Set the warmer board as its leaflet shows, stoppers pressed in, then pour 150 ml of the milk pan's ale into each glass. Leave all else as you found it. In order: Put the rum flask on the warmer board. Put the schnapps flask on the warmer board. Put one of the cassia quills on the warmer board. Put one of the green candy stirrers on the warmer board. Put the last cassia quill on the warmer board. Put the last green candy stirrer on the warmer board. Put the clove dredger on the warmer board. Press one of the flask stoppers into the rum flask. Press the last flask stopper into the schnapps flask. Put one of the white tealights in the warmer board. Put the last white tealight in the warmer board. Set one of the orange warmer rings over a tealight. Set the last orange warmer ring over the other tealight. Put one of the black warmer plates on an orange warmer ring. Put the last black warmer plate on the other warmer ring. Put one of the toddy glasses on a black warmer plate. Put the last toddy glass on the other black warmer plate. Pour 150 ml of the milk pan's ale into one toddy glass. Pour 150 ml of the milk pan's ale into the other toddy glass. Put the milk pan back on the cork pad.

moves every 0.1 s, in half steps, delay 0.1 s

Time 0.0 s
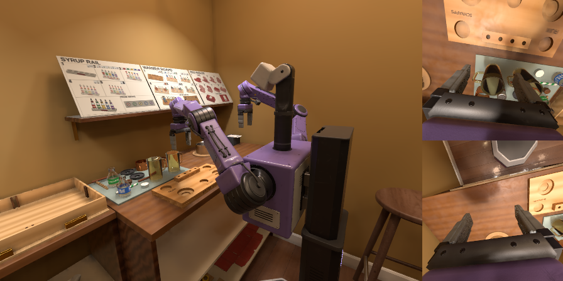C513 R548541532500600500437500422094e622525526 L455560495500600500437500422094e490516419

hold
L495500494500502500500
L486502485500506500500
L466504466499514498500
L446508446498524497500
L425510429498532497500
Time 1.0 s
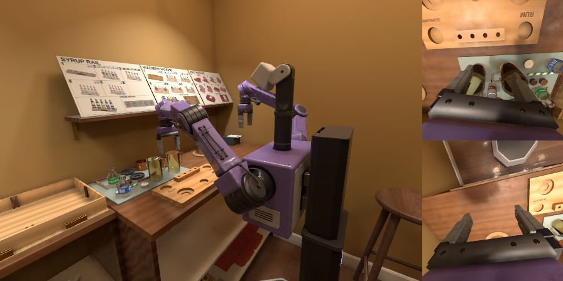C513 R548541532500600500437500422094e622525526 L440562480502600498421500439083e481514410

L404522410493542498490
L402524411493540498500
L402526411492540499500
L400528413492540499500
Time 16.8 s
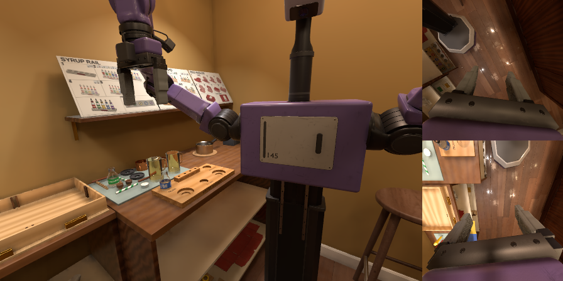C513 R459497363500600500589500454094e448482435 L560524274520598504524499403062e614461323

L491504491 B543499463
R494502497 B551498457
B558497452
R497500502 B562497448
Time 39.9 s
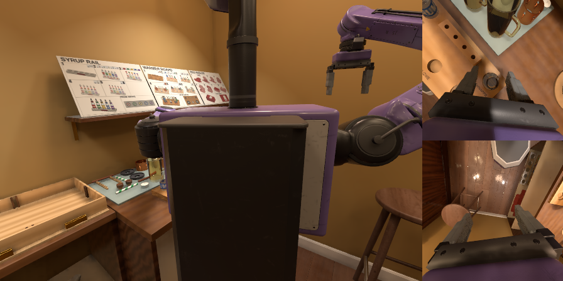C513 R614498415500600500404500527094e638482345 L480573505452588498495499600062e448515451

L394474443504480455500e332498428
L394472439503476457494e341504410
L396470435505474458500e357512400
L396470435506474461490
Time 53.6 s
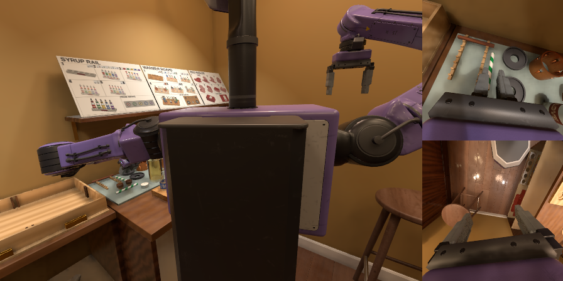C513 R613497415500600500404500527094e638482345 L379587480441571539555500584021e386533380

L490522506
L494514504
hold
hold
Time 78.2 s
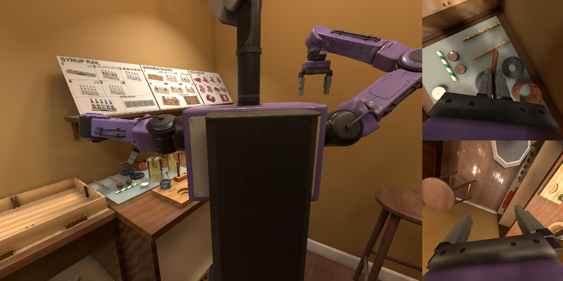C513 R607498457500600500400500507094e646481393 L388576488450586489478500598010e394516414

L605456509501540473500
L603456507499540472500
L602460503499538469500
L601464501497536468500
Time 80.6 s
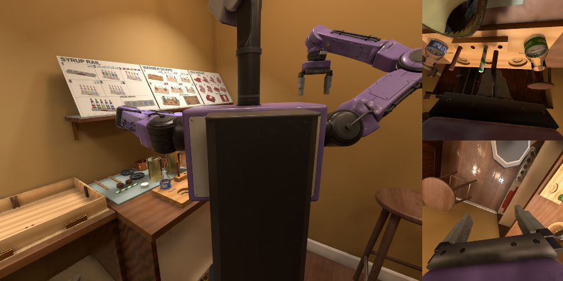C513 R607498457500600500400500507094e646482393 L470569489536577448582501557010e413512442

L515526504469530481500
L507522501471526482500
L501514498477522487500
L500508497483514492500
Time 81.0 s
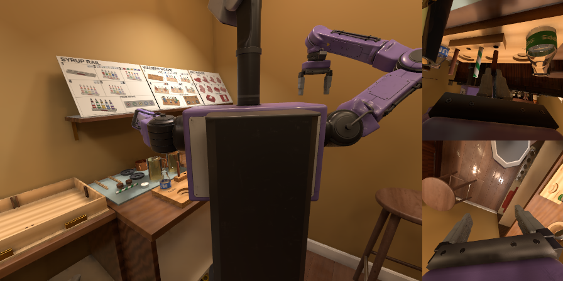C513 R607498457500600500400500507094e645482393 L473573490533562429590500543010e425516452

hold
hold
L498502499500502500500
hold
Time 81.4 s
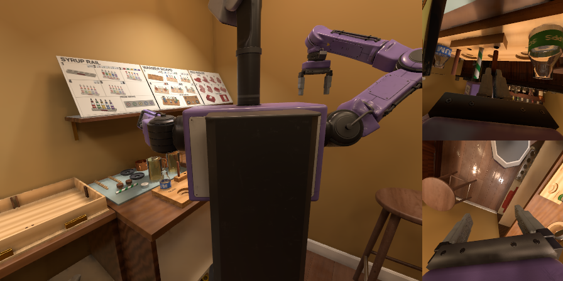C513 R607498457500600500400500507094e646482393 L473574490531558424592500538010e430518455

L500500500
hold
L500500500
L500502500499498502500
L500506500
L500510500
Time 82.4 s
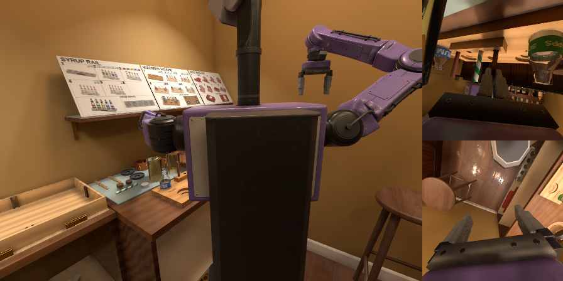C513 R607498457500600500400500507094e646482393 L473576490531558424592501539010e430519455

L500514500
L501514498
L500512500
L500512500
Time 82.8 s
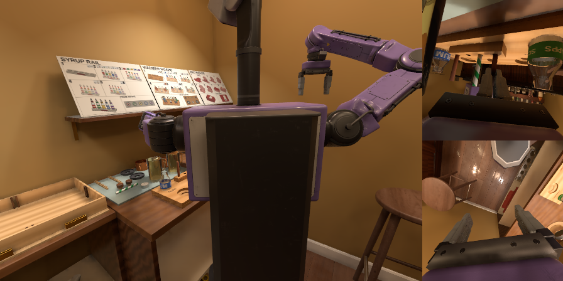C513 R607498457500600500400500507094e646482393 L473579490531557424592501539010e431520455

L500512500
L500514500
L500514500
L500514500
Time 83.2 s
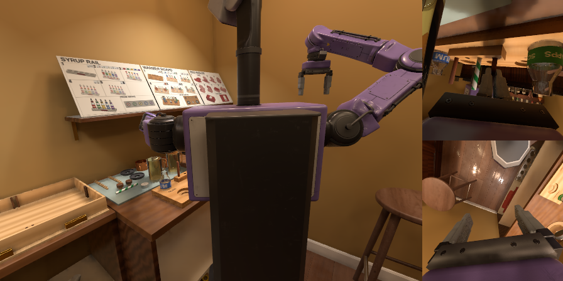C513 R607498457500600500400500507094e646482393 L473581490531558424592501539010e431521456

L500514500
L500512500
L500512500
L500512500
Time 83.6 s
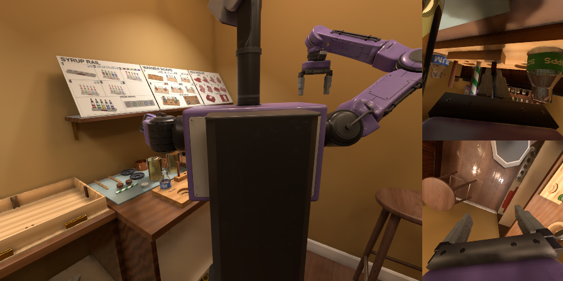C513 R607498457500600500400500507094e646482393 L473583490531557424592501539010e432523456

L500510500
hold
L500504500
hold
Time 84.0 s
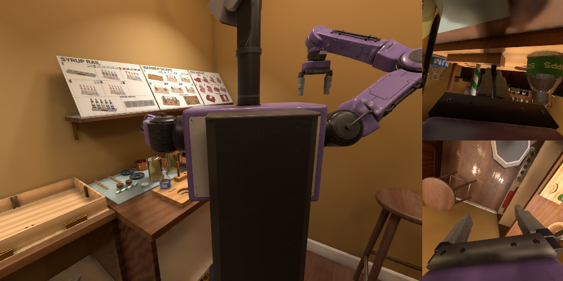C513 R607498457500600500400500507094e646482393 L473585490531558424592501539010e432524456

hold
L500500500500500500511
hold
hold
hold
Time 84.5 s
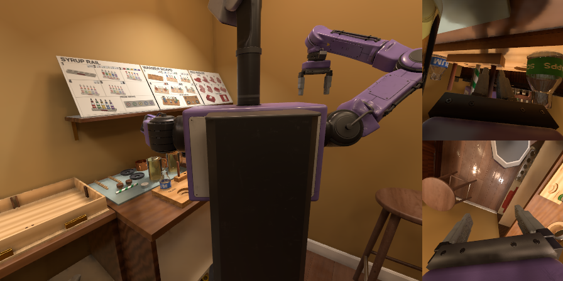C513 R607498457500600500400500507094e646482393 L473585490531557424592501539021e432524456

hold
L500500500504498501500
L502500501510496503500
L499500504519496508500e468490485
L497498510529494512500
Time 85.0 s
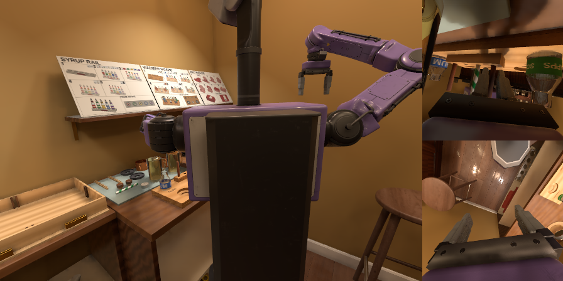C513 R608498457500600500400500507094e646482393 L473585490532559426592501540021e431523455

L494488518538492517500
L491476528541490519500
L487464536541488519500
L485456539536484518500
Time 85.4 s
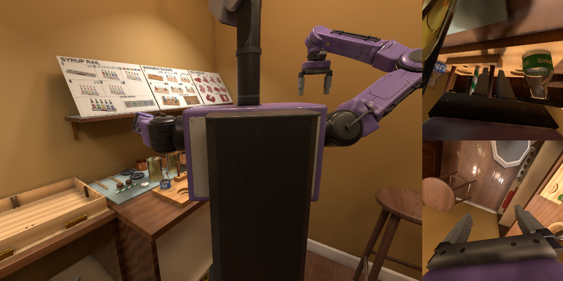C513 R607498457500600500400500507094e645482393 L472583492529575440590501543021e424519451

L485460532530482516500
L482466516525482514494
L469472491519482512500
L453476463515482510489e433490437
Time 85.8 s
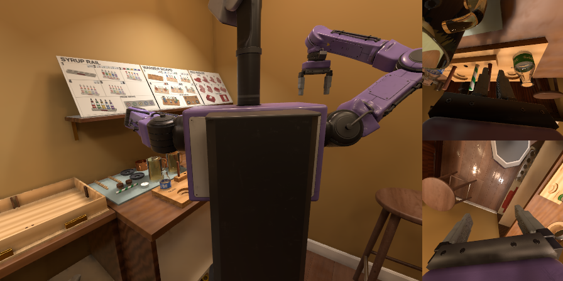C513 R608498457500600500400500507094e645482393 L470577498525587458586500552021e418513447

L435478434511480509500e413502409
L423482414508480506500e408508390
L416486403506482505500
L414490399503484502491
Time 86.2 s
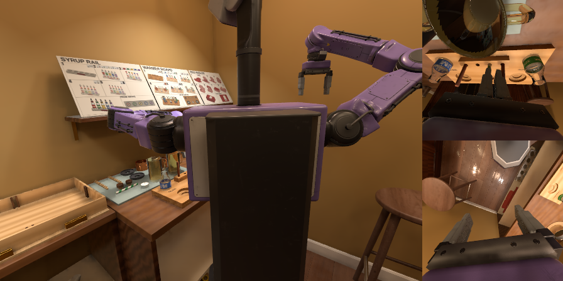C513 R608498457500600500400500507094e645482393 L460573489525592468579500561010e405512434

L414496399500484503500
L410500401499484502500
L405506408499484502500
L397514414499484502500
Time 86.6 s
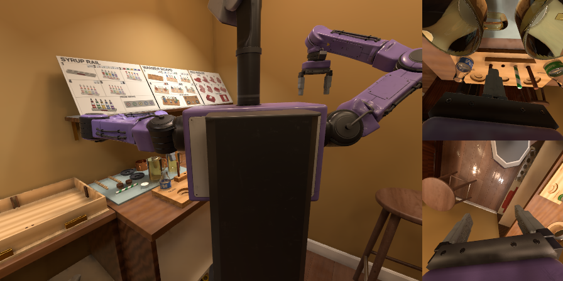C513 R607498457500600500400500507094e646482393 L445572473526593473572499569000e393517412

L393522432497486500500
L390530452496486499500
L388540481496486499500
L388548506496486499500
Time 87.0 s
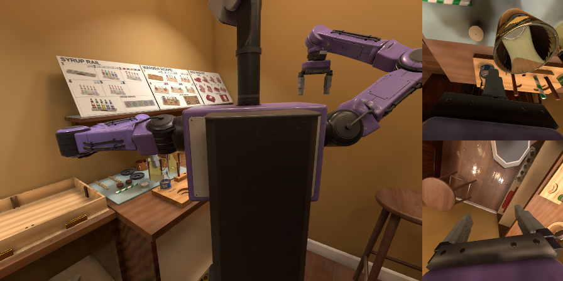C513 R607497456500600500400500507094e646482393 L428575461529593476566499575000e390525393

L394552531497488498500
L405552543497490498500
L428542543
L450528535498496499500
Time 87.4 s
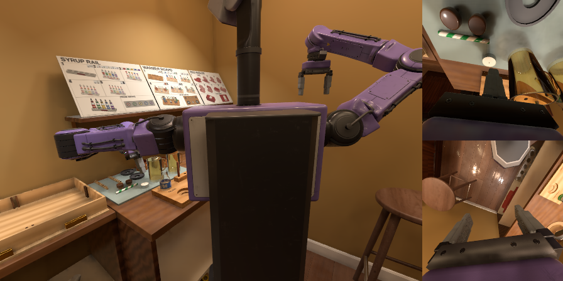C513 R607497457500600500400500507094e646482393 L410583464532592476560500580000e390525394

L473516522
hold
hold
hold
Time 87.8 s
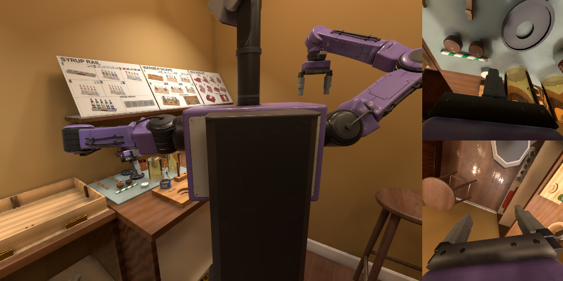C513 R607498457500600500400500507094e646482393 L404587469534591476558500581000e390523399

hold
L504510498
L505522497
L507530495
L505530497
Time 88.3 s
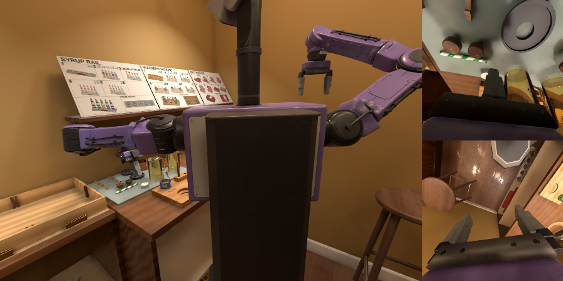C513 R607498457500600500400500507094e646482393 L404588469533591476558500581000e390523399

L504522495
hold
L501504498
hold
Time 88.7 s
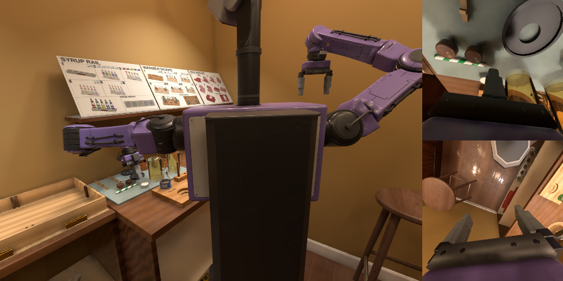C513 R607498457500600500400500507094e646482393 L405592468533591476558500581000e390523399

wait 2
L500504500
L501508498
L503514500
L504514498
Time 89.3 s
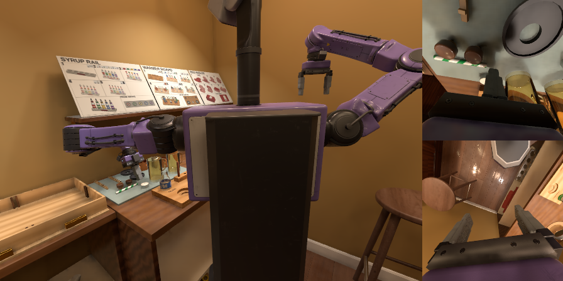C513 R607498457500600500400500507094e646482393 L405593468533591476558500581000e390523399

L503514500
L502512497
L501510498
L501508498
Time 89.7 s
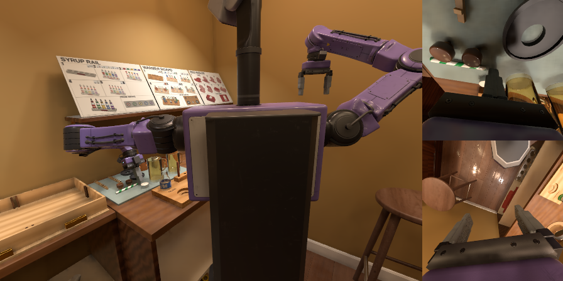C513 R607498457500600500400500507094e646482393 L405595468533591476558500581000e390523400

L498506496
L496502492
L493500489
L491500488
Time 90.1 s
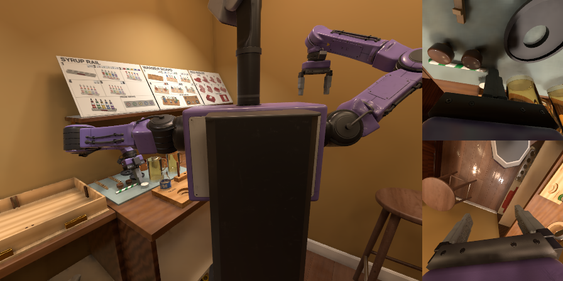C513 R607498457500600500400500507094e646482393 L405597467533591476558500581000e390524399

L491500488
L493500489
L493500489
L493500489
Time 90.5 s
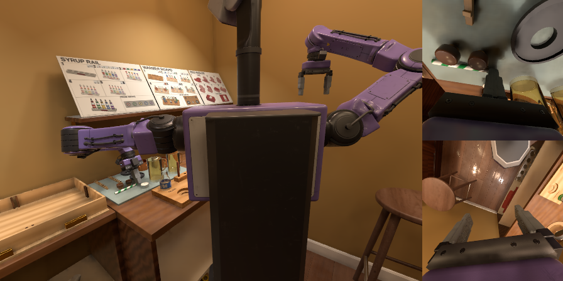C513 R607498457500600500400500507094e646482393 L404597465533591476558500581000e390524397

L491500488
L491500488
L491500488
L491500488
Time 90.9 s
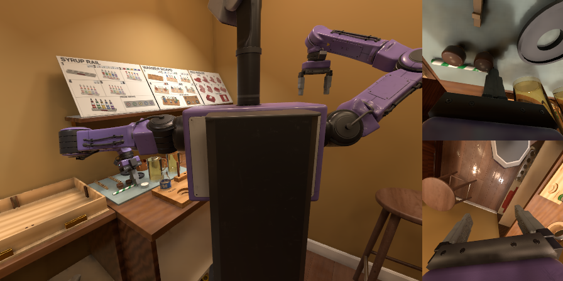C513 R607498457500600500400500507094e646482393 L402597463533591476558500581000e390525395

L491500488
L493500489
L493500489
L493500489
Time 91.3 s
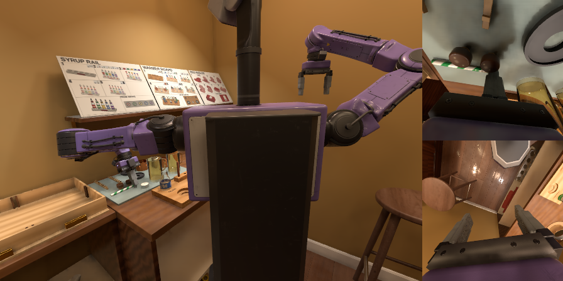C513 R607498457500600500400500507094e646482393 L401597461533591476558500581000e390526393

L493500487
L493500487
L491498488
L491498488
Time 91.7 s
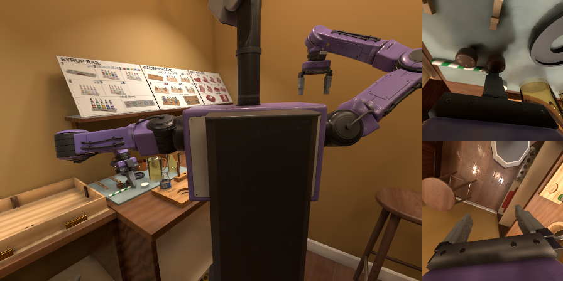C513 R607498457500600500400500507094e646482393 L400597459533591476558500581000e390527391

L491500488
L491500488
L493500489
L493500489
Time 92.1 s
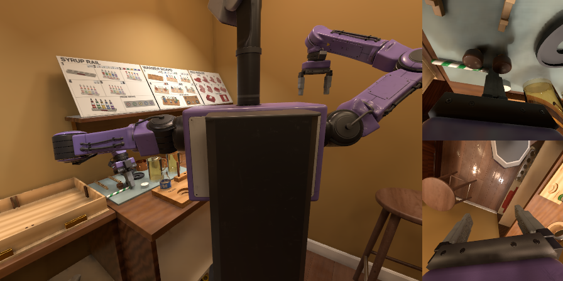C513 R607498457500600500400500507094e646482393 L398597457533591476558500581000e390527389

hold
hold
hold
hold
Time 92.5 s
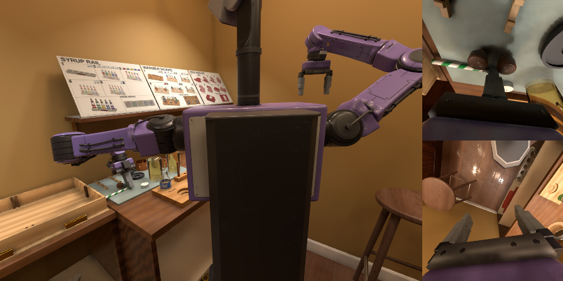C513 R607498457500600500400500507094e646482393 L397597456533591476558500581000e390528388

L502498504
L504494508
L503482510
L500470510
L494454508
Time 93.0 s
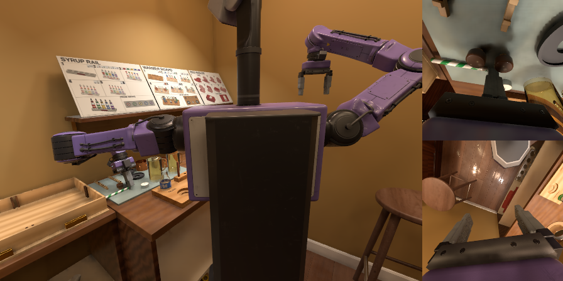C513 R607498457500600500400500507094e646482393 L398595457533591476558500581000e390527389

L491444508
L489446507
L492458507
L496476505
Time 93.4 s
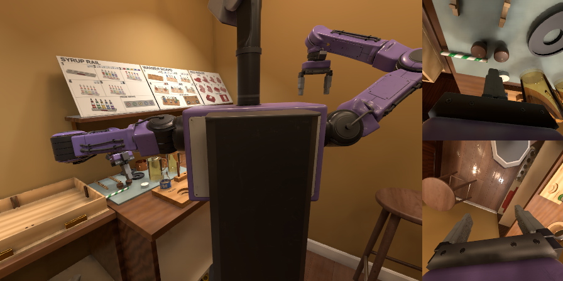C513 R607498457500600500400500507094e646482393 L396586459533591477558500581000e390527389

L499490502
hold
hold
hold
L500500497500506500500
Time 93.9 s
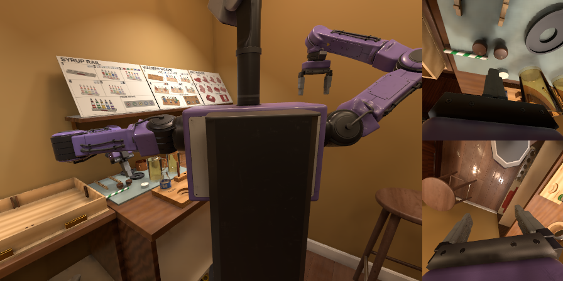C513 R607498457500600500400500507094e646482393 L396584459533591476558500581000e390526389

L498502493500512503500
L495504486502524504500
L493506479503534505500
L493508477505542504500
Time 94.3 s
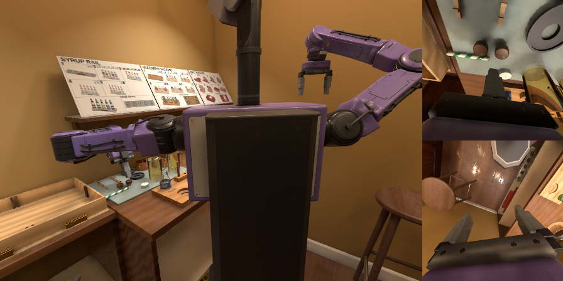C513 R607498457500600500400500507094e646482393 L396585458530592474565500576000e390527389

L491510475505546504500
L491510475505548504500
L491510475505548504510
L489510476505548504507
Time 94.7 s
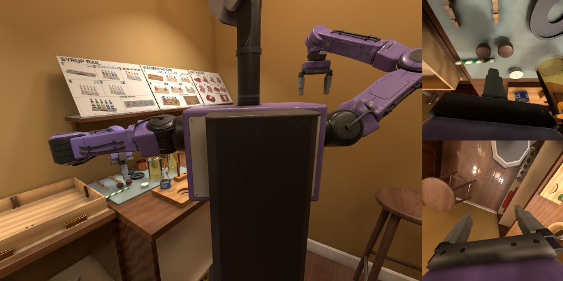C513 R607498457500600500400500507094e646482393 L394586454520593470583500556000e390528387

L490510477505548504508
L490508477503550502500
L492508478504550501504
L490510480504550501500
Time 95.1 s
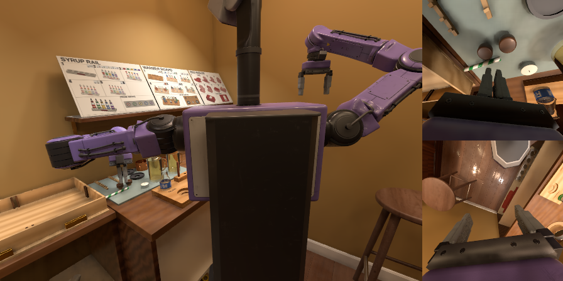C513 R607498457500600500400500507094e646482393 L392588450510594468595500530015e390529384

L489510481504550501504
L489510481502550501500
L491508483500548500504
L492508484500548500500
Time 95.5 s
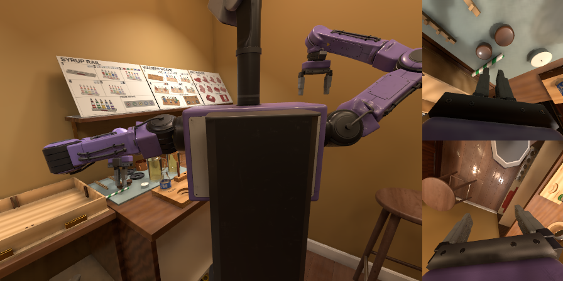C513 R607498457500600500400500507094e646482393 L391590446500595469600500501022e391532380

L491508485500548500500
L491506485497550500500
L491504488496550502500
L491500493492548504500
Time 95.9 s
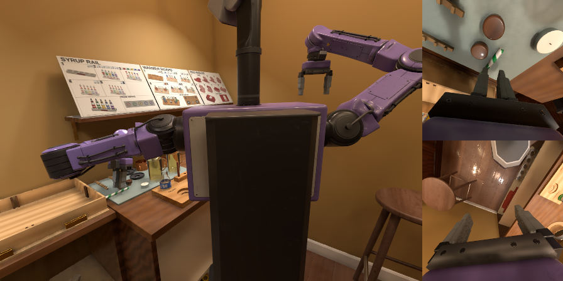C513 R607498457500600500400500507094e646482393 L389591444491595469596500473022e392534377

L492496497488546506500
L495488506483540509500
L496482515477534513500
L498478519477522513500
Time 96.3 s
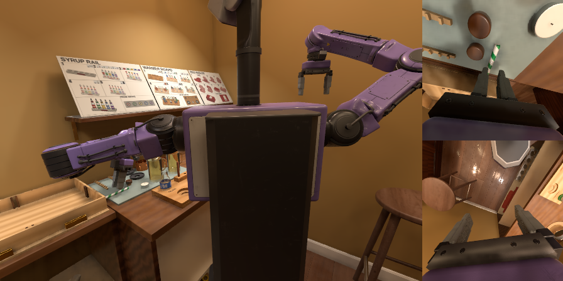C513 R607497456500600500400500507094e646482393 L388590444480592466586500449022e392534378

L499480517481512511500
hold
hold
hold
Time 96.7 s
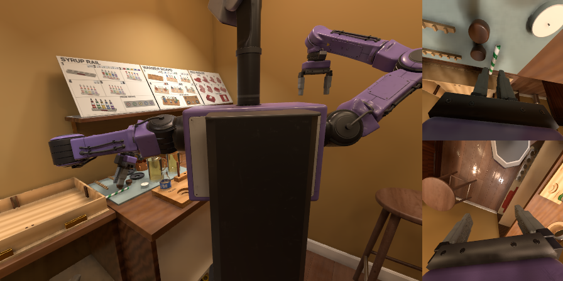C513 R607498457500600500400500507094e646482393 L388587446471587459582500442022e390529386

hold
hold
hold
L497510498
L495522493
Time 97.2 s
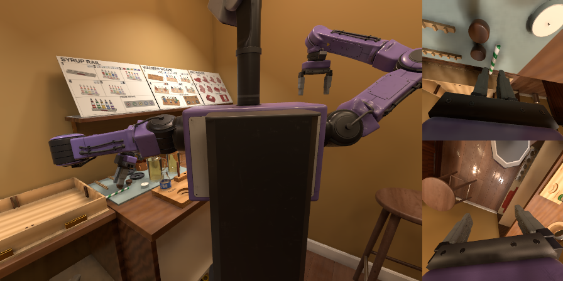C513 R607498457500600500400500507094e646482393 L388587446471587459582500442022e390529386

L493538489
L491546488
L491544488500502500500
L493534492
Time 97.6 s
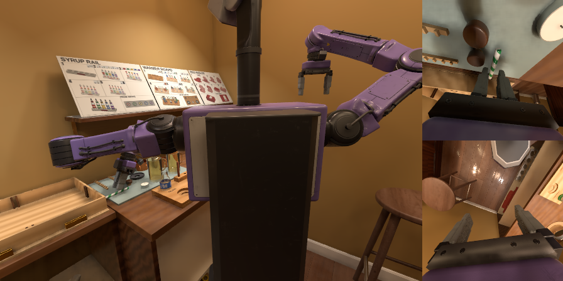C513 R607497457500600500400500507094e646482393 L387593445471587459582500442022e390530386

L497520495
hold
hold
L501502498500500500478
